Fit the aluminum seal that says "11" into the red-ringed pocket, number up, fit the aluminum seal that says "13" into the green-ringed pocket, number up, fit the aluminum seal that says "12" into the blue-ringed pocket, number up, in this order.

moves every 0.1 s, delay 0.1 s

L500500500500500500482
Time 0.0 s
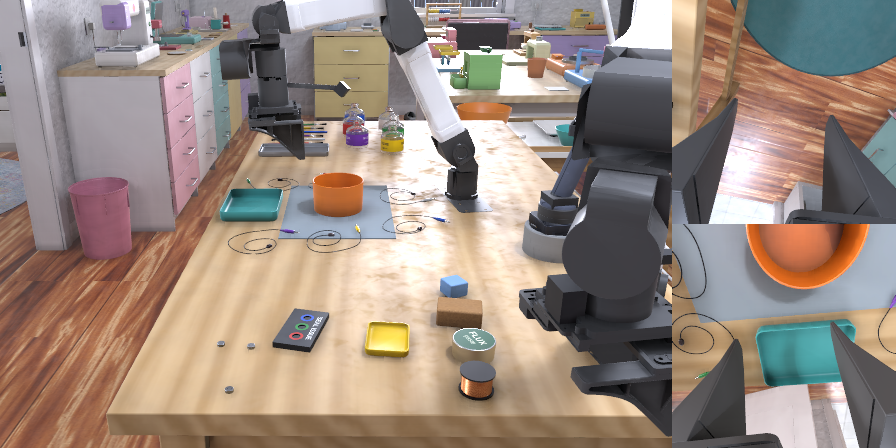C522 R483585559502600500514500401075 L566586361501600499514499401075

L495501504
L487501509500501501467
L475503518500501502500
L463504525500502502483
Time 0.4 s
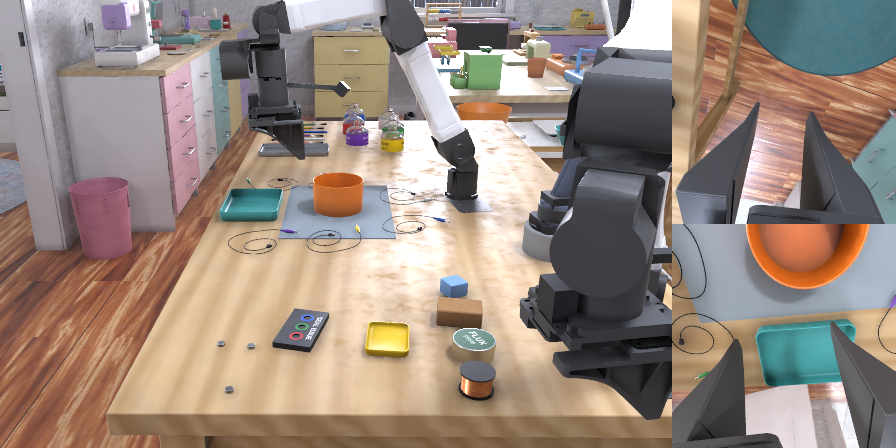C522 R483585559502600500514500401075 L562586364500600499513499401040

L454506531500502503500
L449506534500502503500
L447506536500502503500
L447507537500503503500
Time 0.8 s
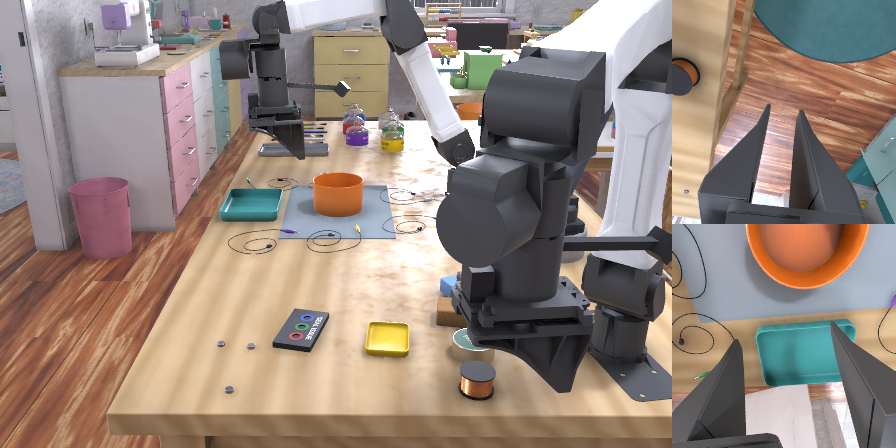C522 R482585559502600500514500401075 L548588373497600499511499401023

L446507537500503503500
L445507537500503503500
L444507537500502503500
L444508538500502503500
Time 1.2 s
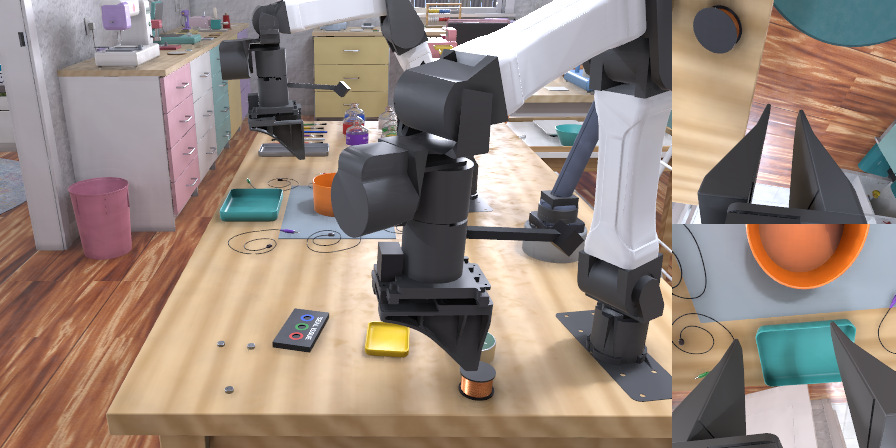C522 R483585559502600500514500401075 L529590386493600499508500400023

L443509539500503503500
L444510539500503503500
L444510538500503503500
L444509538500503503500
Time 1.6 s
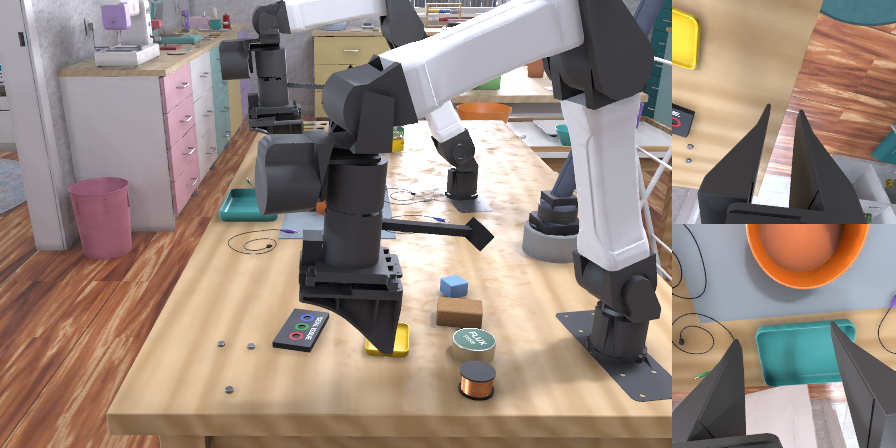C522 R483585559502600500514500401075 L510593398489599499505500400023

L444510537500503503500
L444511537500503503500
L445512537500503503500
L445513538500503503500
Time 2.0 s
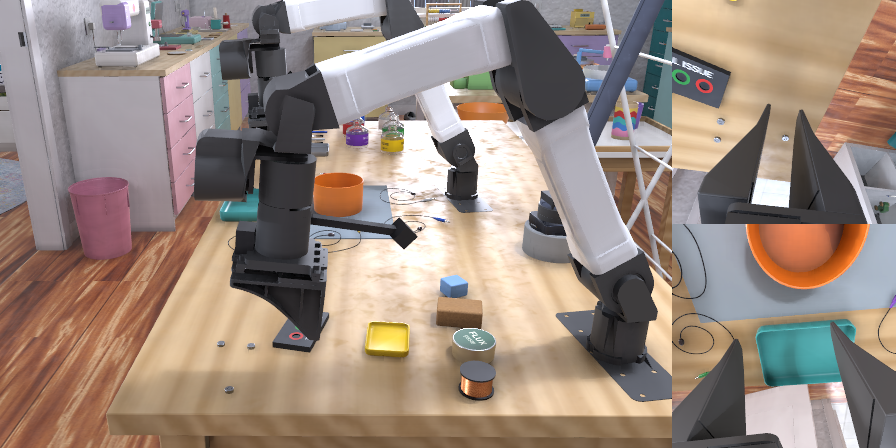C522 R483585559502600500514500401075 L490597411485599500502500400023

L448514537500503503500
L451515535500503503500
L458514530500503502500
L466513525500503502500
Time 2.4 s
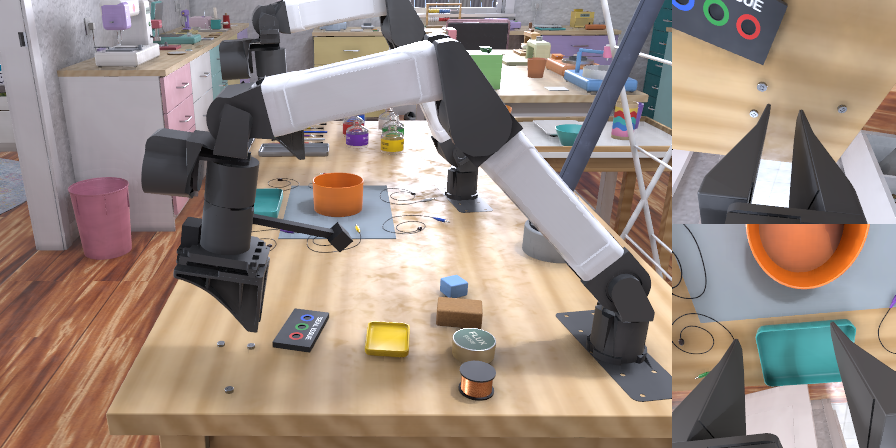C522 R483585559502600500514500401075 L472601423480598500499500400023

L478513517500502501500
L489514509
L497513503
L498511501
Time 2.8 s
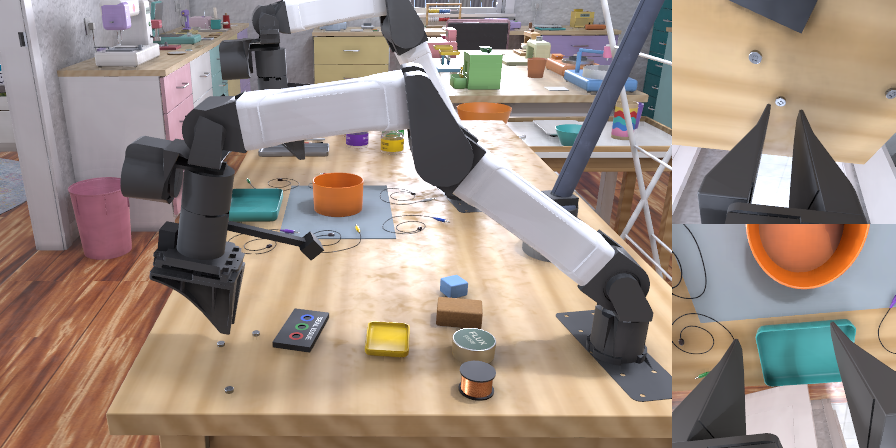C522 R483585559502600500514500401075 L465605428478598501496501400023

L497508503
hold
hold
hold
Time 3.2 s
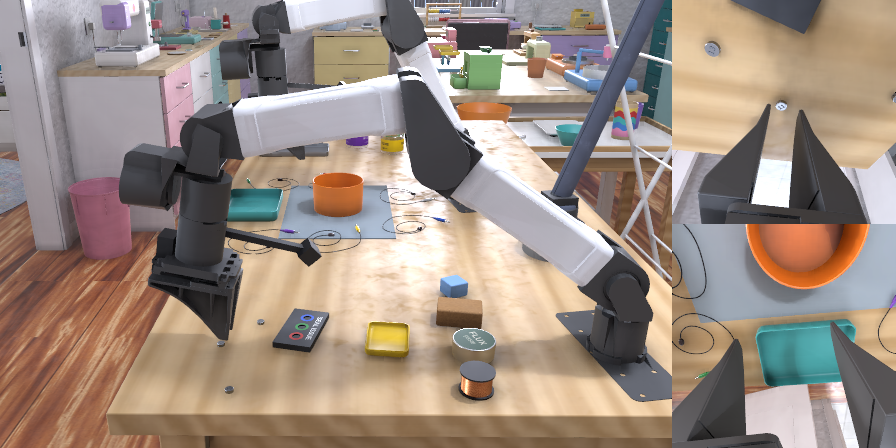C522 R483585559502600500514500401075 L464607428478598501496501400023

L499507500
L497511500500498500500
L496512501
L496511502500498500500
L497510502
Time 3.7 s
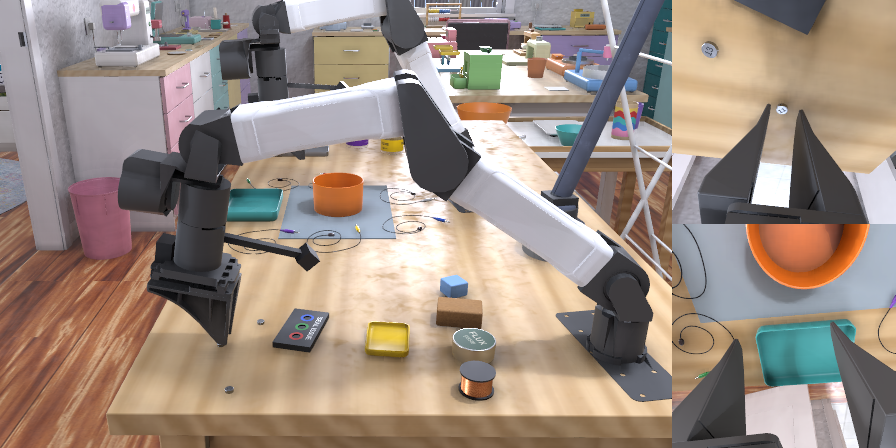C522 R483585559502600500514500401075 L463609428478597501498501400023

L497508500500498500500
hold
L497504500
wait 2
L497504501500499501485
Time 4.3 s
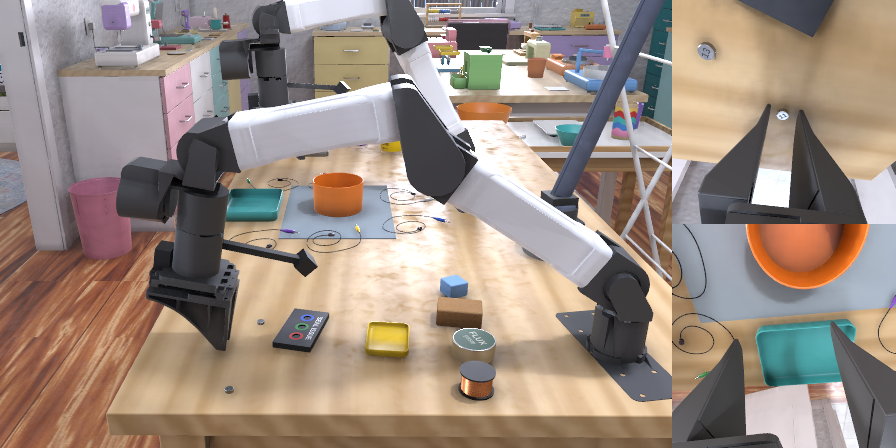C522 R483585559502600500514500401075 L463611428478598501499501400023

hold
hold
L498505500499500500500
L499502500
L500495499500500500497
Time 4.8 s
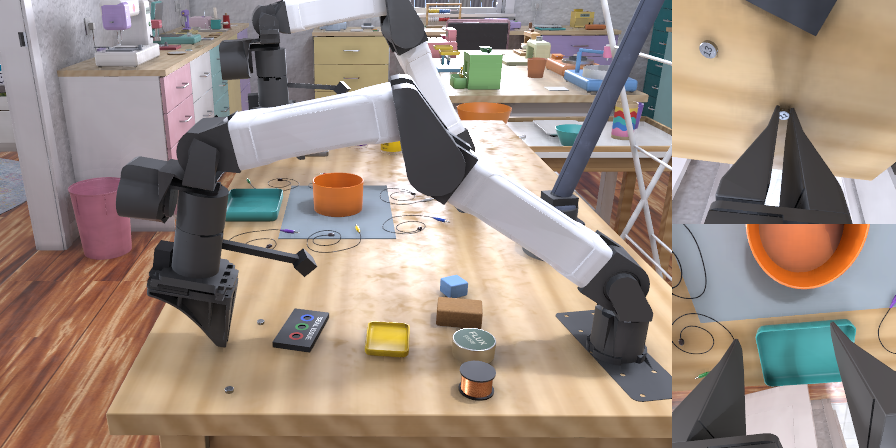C522 R483585559502600500514500401075 L462611429478597502499501400009

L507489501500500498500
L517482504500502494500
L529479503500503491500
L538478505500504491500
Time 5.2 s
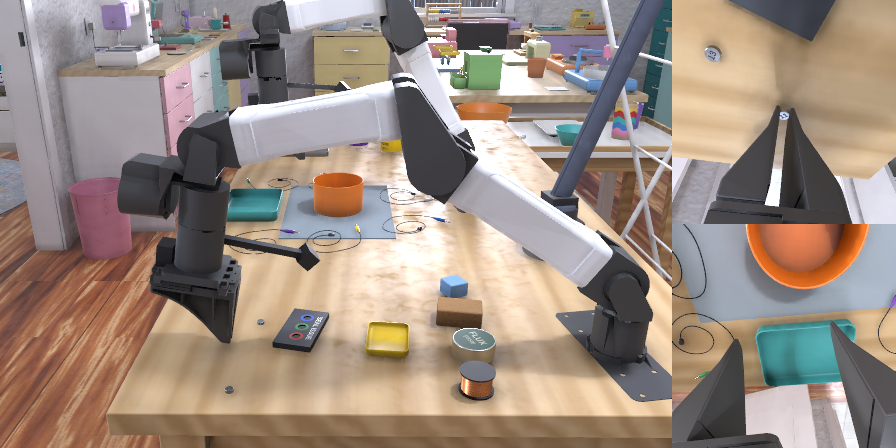C522 R483585559502600500514500401075 L465609429481598502499501400009

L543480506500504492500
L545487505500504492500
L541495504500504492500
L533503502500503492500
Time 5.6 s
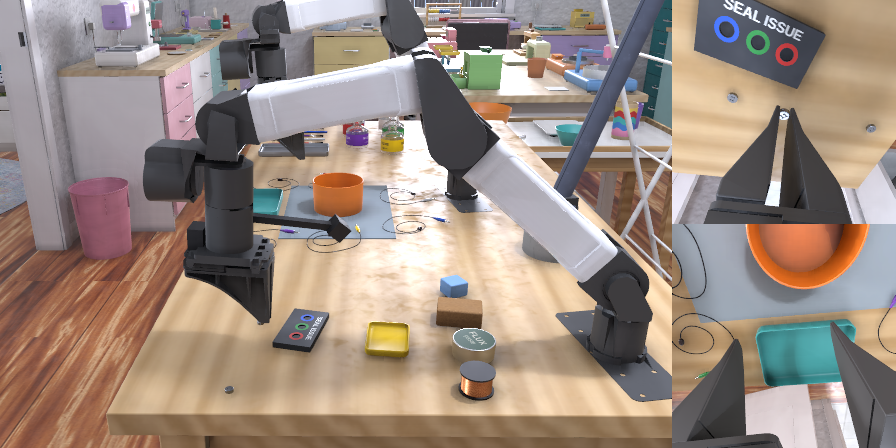C522 R483585559502600500514500401075 L479603430492600502495502400009

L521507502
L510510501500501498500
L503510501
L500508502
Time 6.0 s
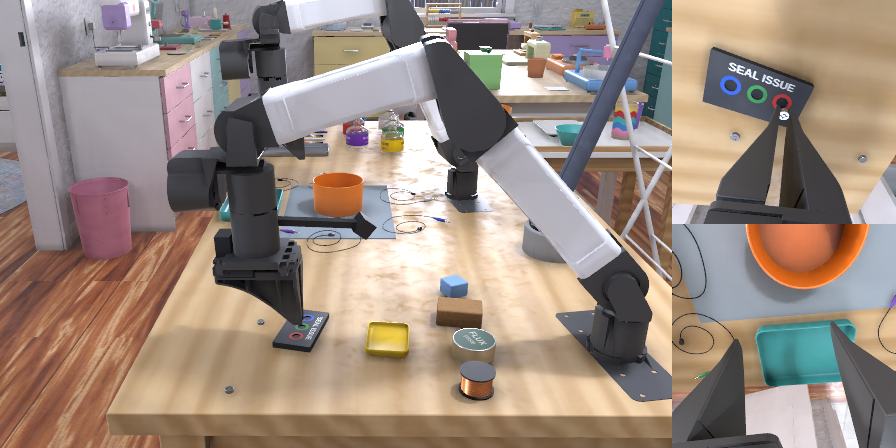C522 R482585559502600500514500401075 L487605430500600502493502400009

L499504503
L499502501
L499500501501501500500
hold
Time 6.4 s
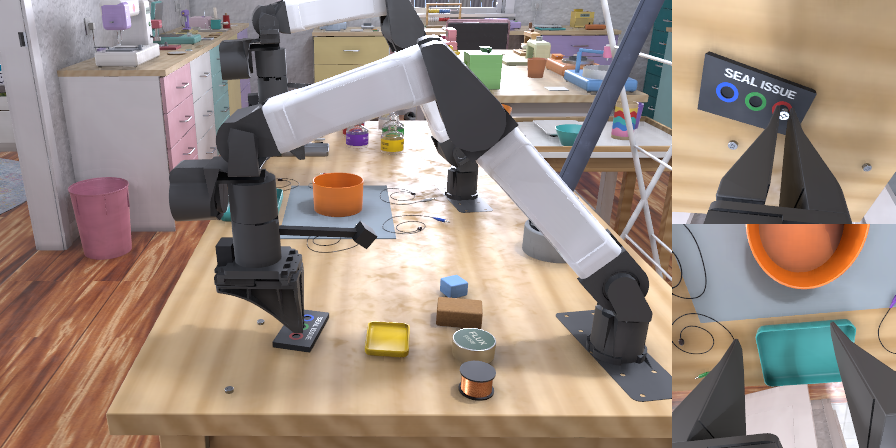C522 R483585559502600500514500401075 L487608430500600502493502400009

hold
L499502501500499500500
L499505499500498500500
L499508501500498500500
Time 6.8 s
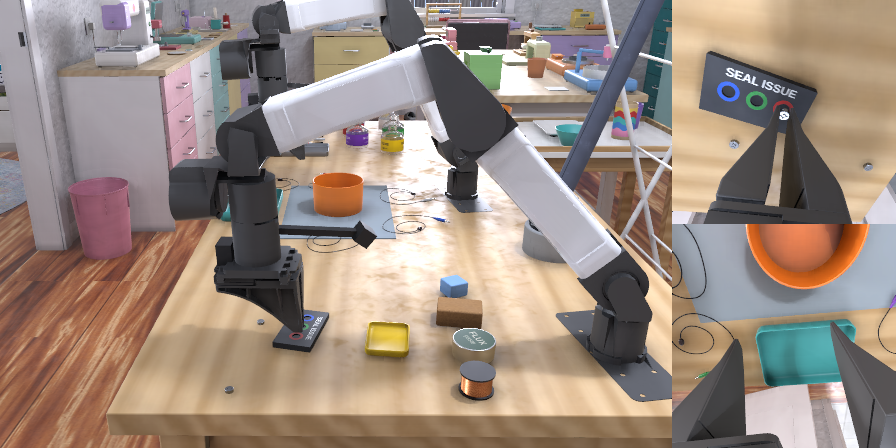C522 R483585559502600500514500401075 L487608430500600502492502400009

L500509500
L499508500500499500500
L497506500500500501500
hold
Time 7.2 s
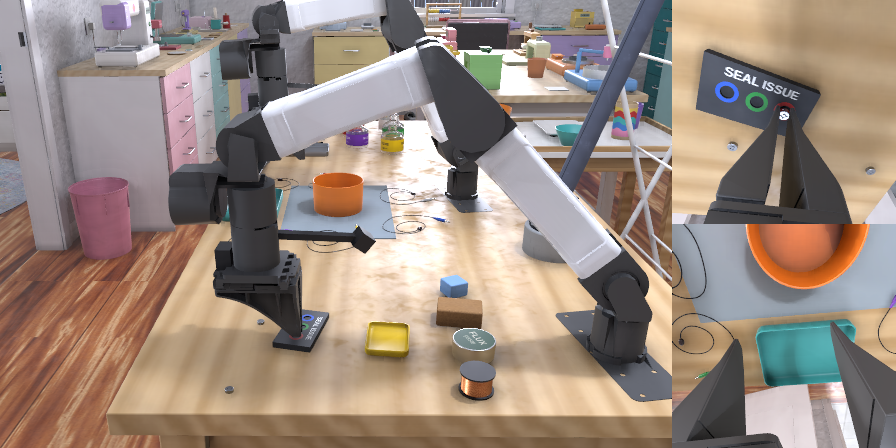C522 R483585559502600500514500401075 L486609431499600502494502400009

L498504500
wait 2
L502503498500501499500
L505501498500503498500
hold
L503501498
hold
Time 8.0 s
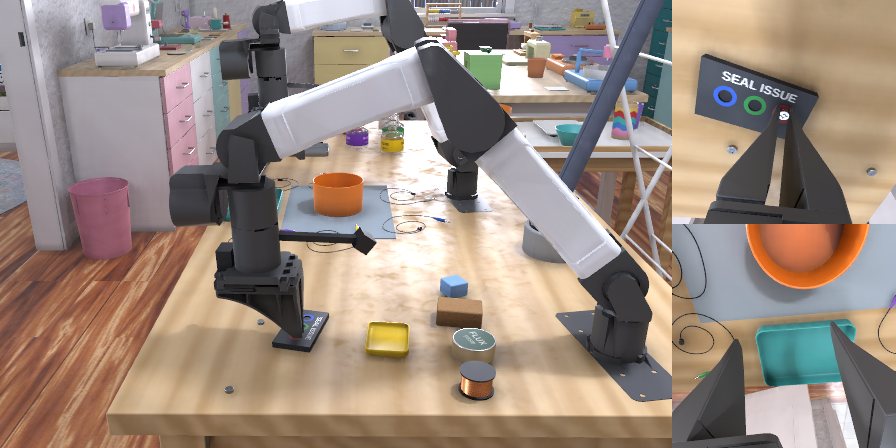C522 R483585559502600500514500401075 L487609430500600502492502400009

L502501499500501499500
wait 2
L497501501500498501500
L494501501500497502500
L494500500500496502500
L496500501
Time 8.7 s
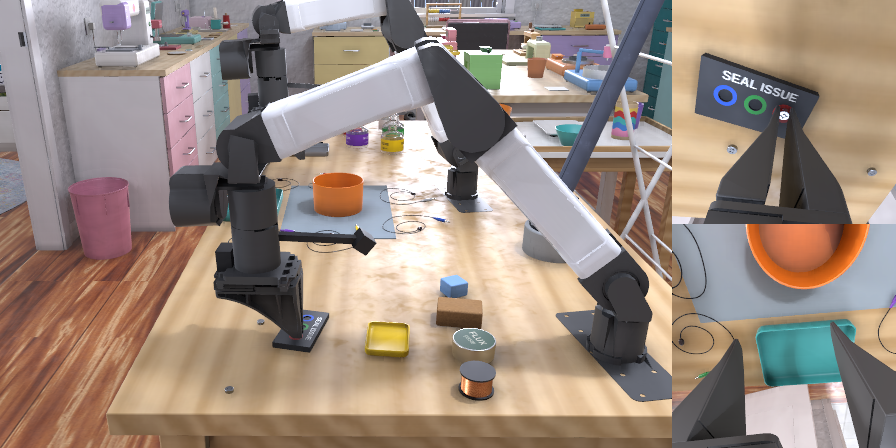C522 R483585559502600500514500401075 L487610430499600502493502400009

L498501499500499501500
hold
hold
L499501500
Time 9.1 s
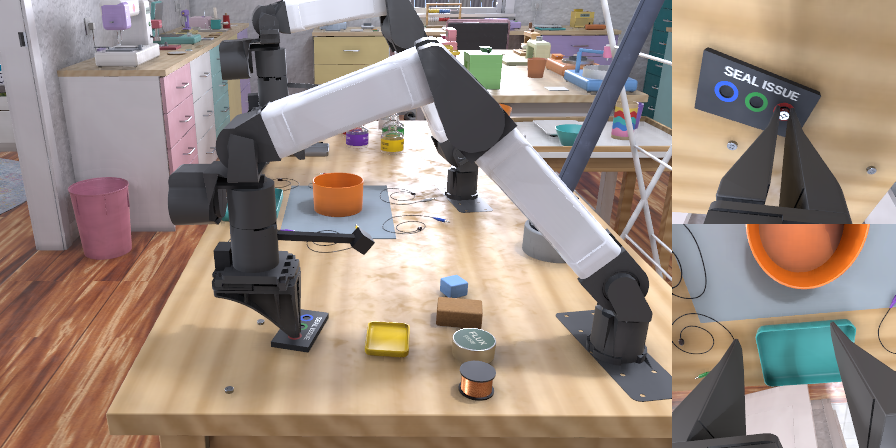C522 R483585559502600500514500401075 L486609430498600502494502400009

hold
hold
L500499499500500500506
L500498499500500500512
L500498500
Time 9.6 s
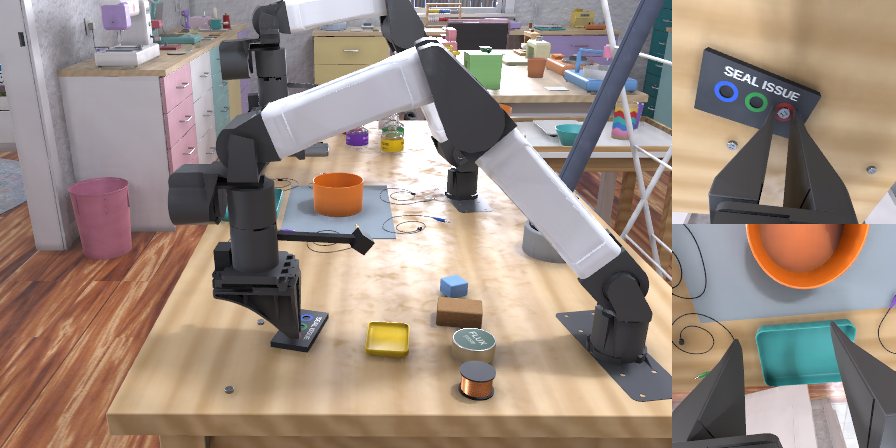C522 R483585559502600500514500401075 L486609430498600502494502400021

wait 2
L498492500
L497485503500501502500
L490480508501503506500
L484480516501505511500
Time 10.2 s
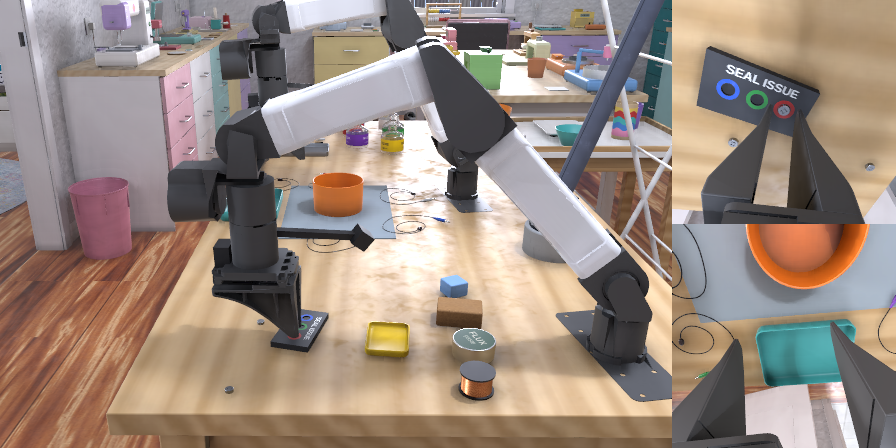C522 R483585559502600500514500401075 L486607431498600502494502400021

L477486525502507514500
L472494529502507515500
L475503525502506513500
L481507519502505511500
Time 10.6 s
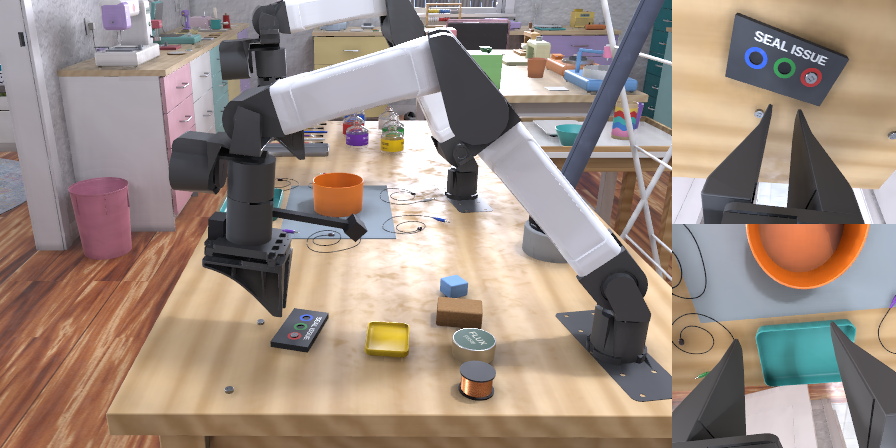C522 R482585559502600500514500401075 L479604438485599504487502401021

L490511510501503507500
L496512505
L498510502
L498507501
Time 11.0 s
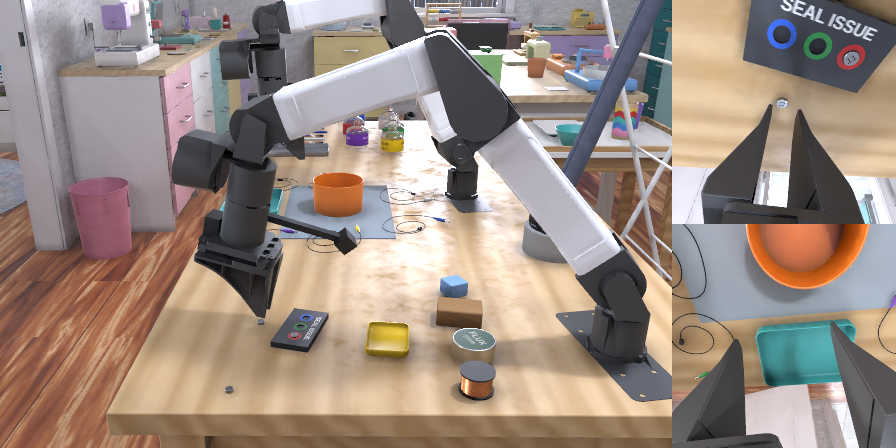C522 R483585559502600500514500401075 L475608442476597506484502401021

L499505502
hold
hold
hold
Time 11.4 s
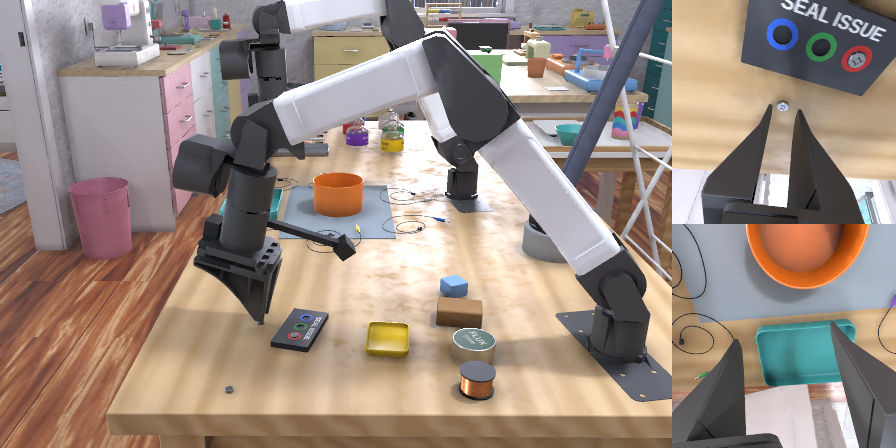C522 R483585559502600500514500401075 L474609442475597507483502401021

L500506500500499499500
L500509499500498499500
L500510501501497499500
L500509502
L500507501500498500500
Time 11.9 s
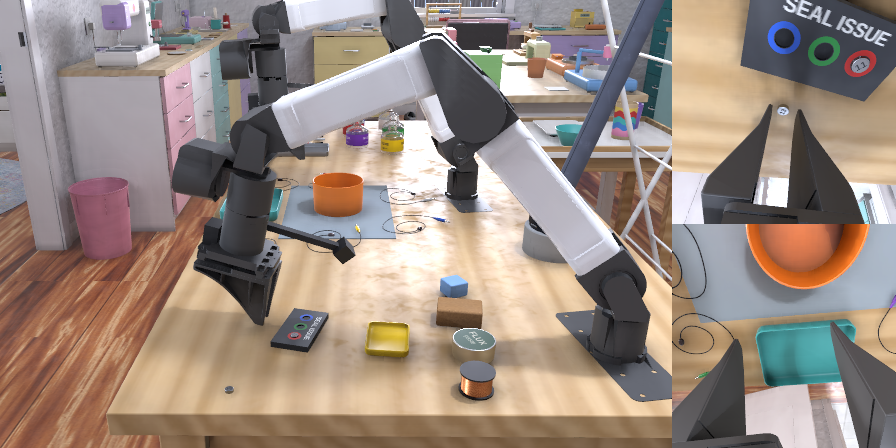C522 R483585559502600500514500401075 L474610442475597507486503401021

hold
hold
L501505499500499499488
hold
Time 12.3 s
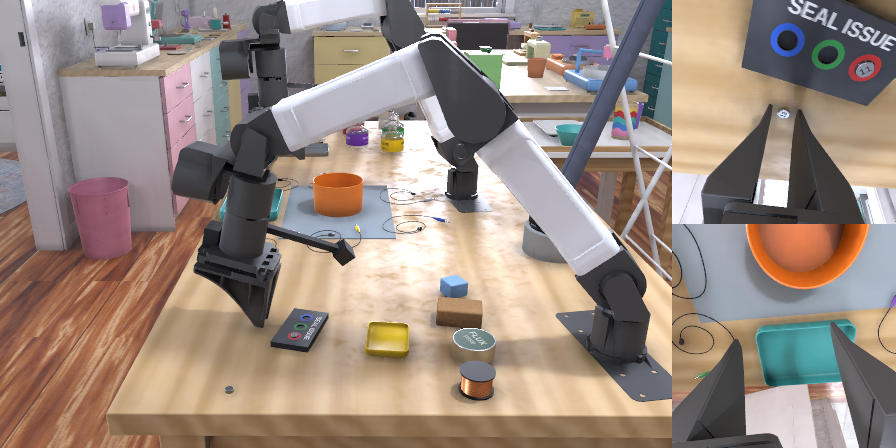C522 R482585559502600500514500401075 L474611442475597506487503401012

hold
L501504500500500500497
L501503500
L502498501
L504492499500500498500
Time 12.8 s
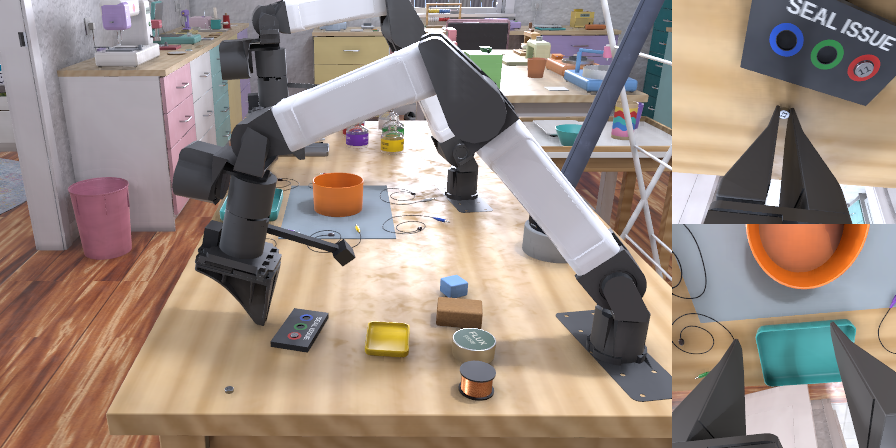C522 R483585559502600500514500401075 L474611442474596506487503401009

L511483496499500494500
L518476495499501491500
L526476491499501489500
L532483487498501488500
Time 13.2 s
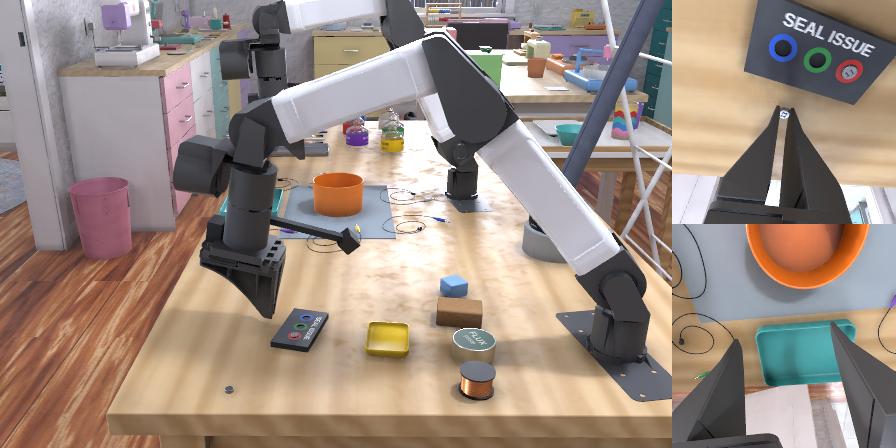C522 R482585559502600500514500401075 L477607441480598505487503401009

L530492487498501489500
L522499489499501491500
L514506493
L506508496
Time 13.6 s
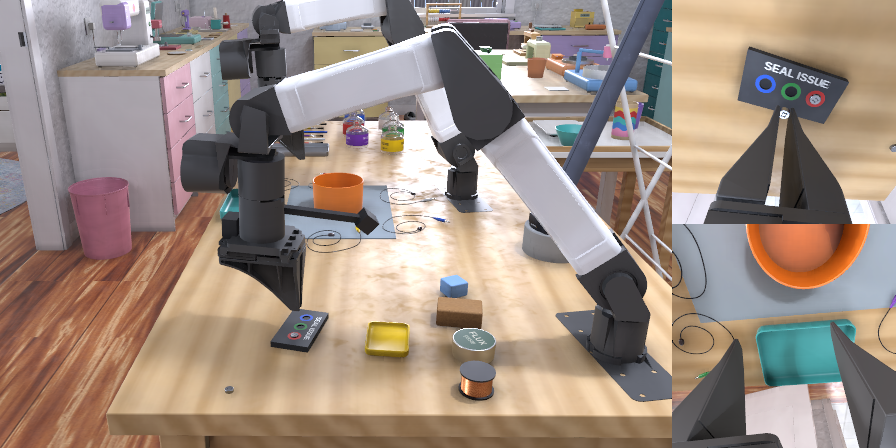C522 R483585559502600500514500401075 L487604437495600503486503401009

L502509498
L500507499
L499505499500500500500
hold
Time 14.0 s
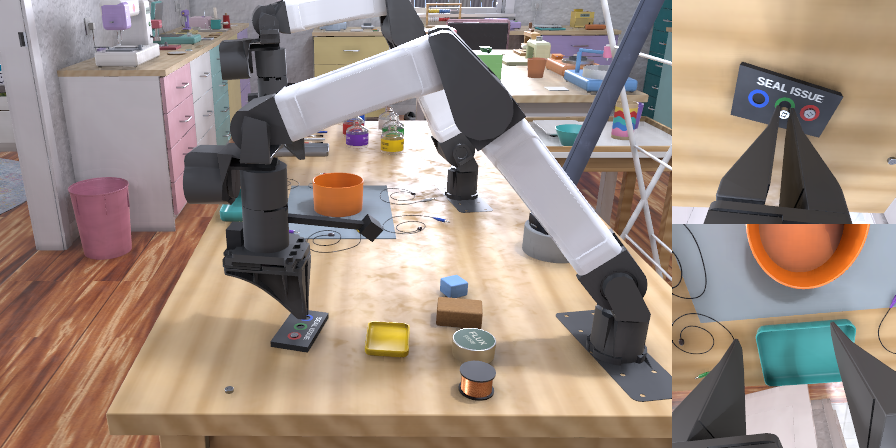C522 R483585559502600500514500401075 L488606437496600503486503401009

hold
L500508499500502499500
L500512499499503499500
L500514498
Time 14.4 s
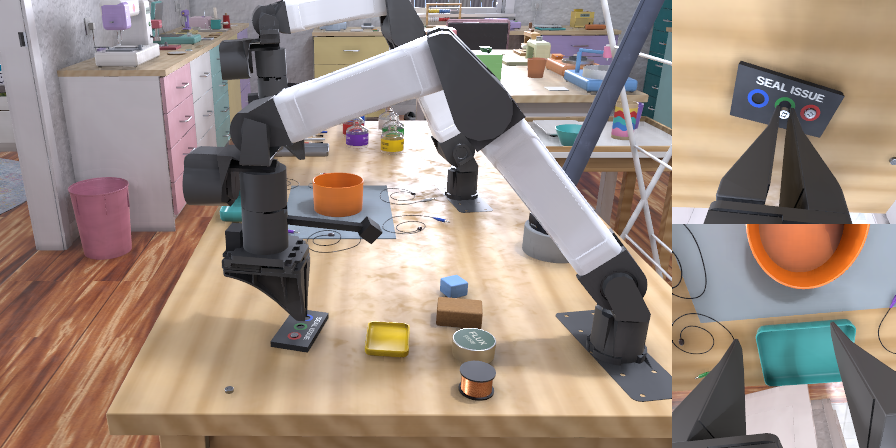C522 R483585559502600500514500401075 L488608437496600503484502401009

L500513498500501500500
L497509499500501501500
L496507501500501501500
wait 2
L496503500500500502506
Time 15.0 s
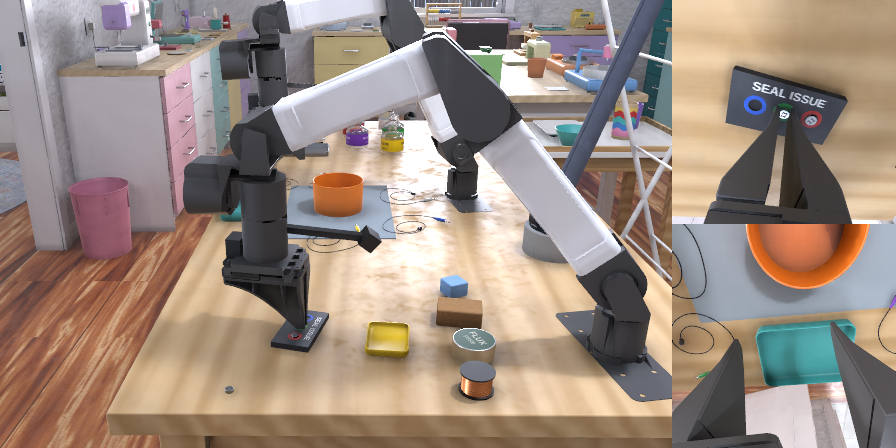C522 R483585559502600500514500401075 L488610436496600503483502401009

L496501500500500502512
L497501501
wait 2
L496494497500499502500
L493486493500497503500
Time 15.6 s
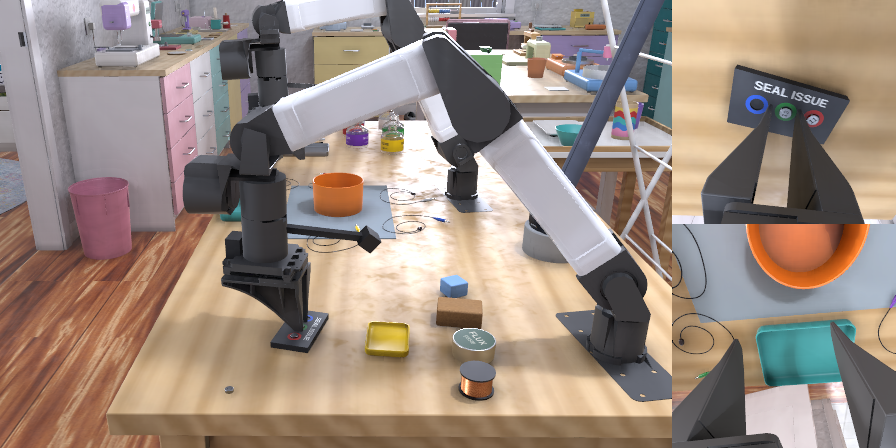C522 R482585559502600500514500401075 L488609436495600503483502401021

L487481482500493506500
L479480467500488509500
L473485454500486510500
L469491446500486510500
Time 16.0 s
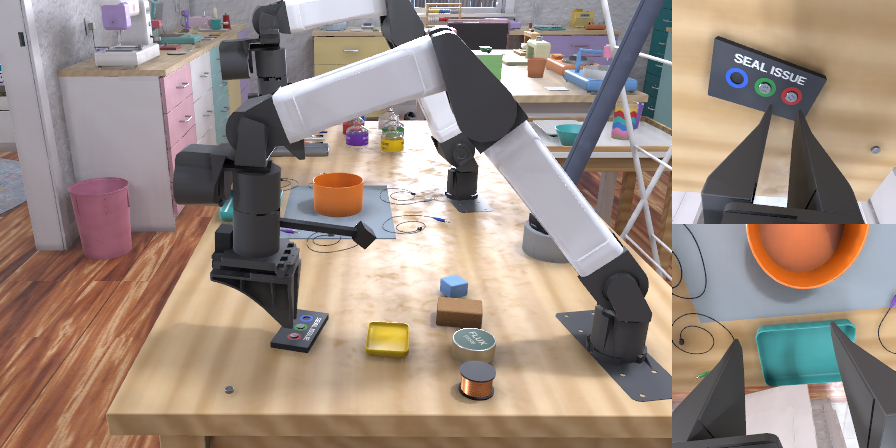C522 R482585559502600500514500401075 L483605429489599502492502400021

L469497445500487509500
L471504446500487508500
L477510455500489506500
L483513465500490505500
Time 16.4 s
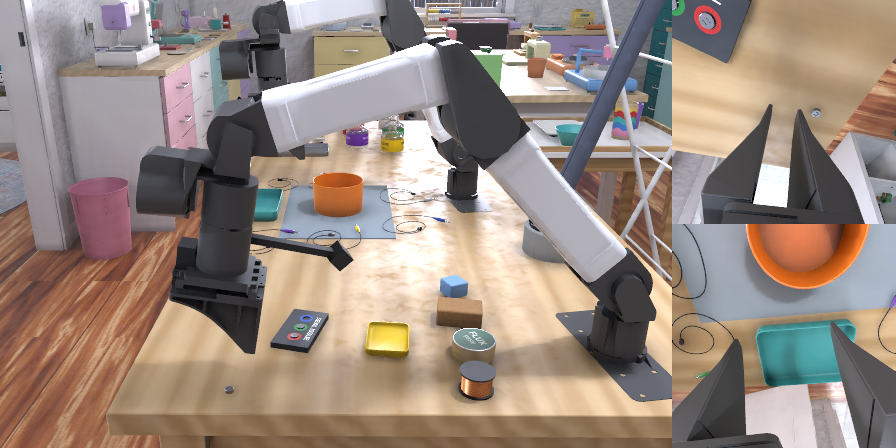C522 R483585559502600500514500401075 L473604411478598500508502400021

L490514479
L493512489
L496511495
L498511498
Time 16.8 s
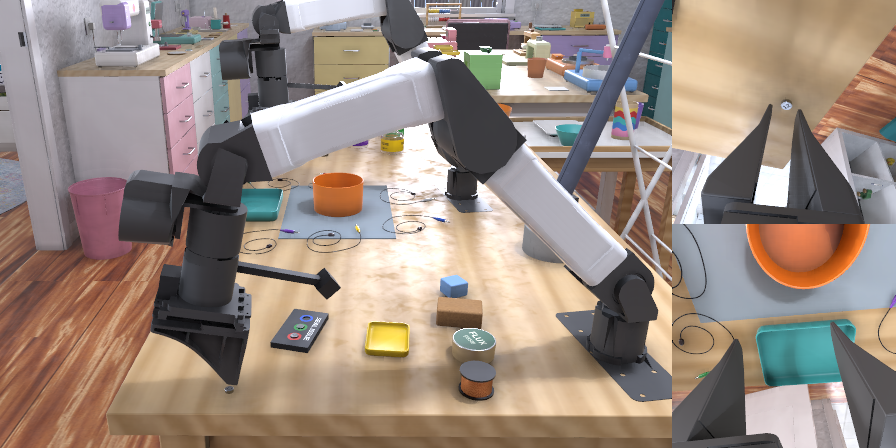C522 R482585559502600500514500401075 L469608404474597498514502401021

hold
L501507500
hold
hold
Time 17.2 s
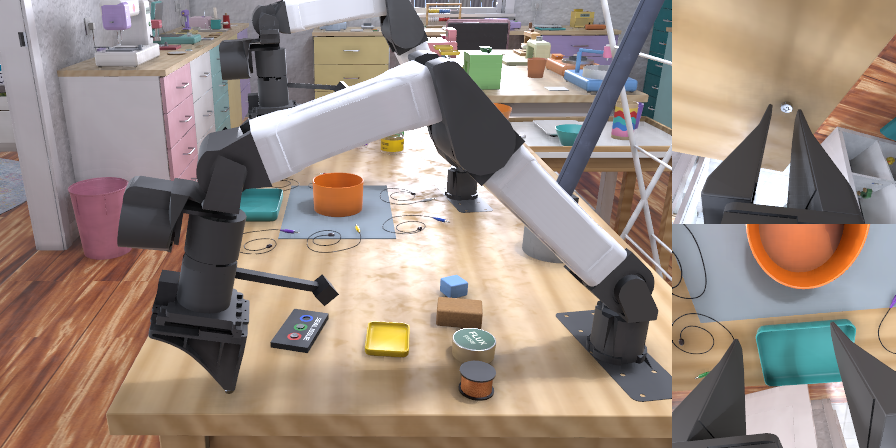C522 R482585559502600500514500401075 L469609404474596498514502401021

L501507499500501499500
L501510499499504499500
L501510497499504499500
L501508497499504500500
